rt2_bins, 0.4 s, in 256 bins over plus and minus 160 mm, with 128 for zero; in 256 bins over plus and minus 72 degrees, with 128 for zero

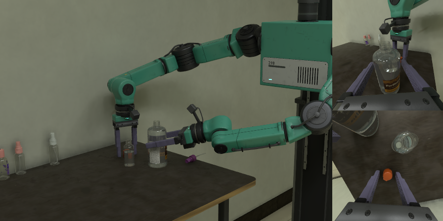R 449 -451 18, 0 0 -100, 94 -35 0, 46. L 440 -320 83, 50 -83 -24, -86 -51 0, 80. Camera 1397 722 523, -68 -70 -23, -71 70 -2

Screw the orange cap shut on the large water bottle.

0 128 128 127 128 128 128 133 128 127 128 128 128 128 26
